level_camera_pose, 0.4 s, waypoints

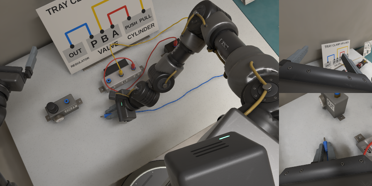R -119 1101 299, -66 74 -14, -21 0 98, 13. L -351 723 378, 6 27 96, 100 1 -7, 110. Camera 1119, 0 94 33, 100 0 0
R470775325434574486479500598013 L412681344506527596600501493110

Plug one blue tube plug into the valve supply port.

R470752331435575492470484594000
